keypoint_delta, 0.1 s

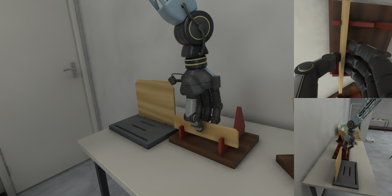R 148 232 499, 8 100 5, 74 -9 67, 2, tips 0 -15 175, 30 11 178, 0 10 178, -30 10 178. Camera 1104, -3 26 97, 99 10 0

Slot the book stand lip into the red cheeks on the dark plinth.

R500506500504500503497501497t500519491i500490496m500491497r500489495
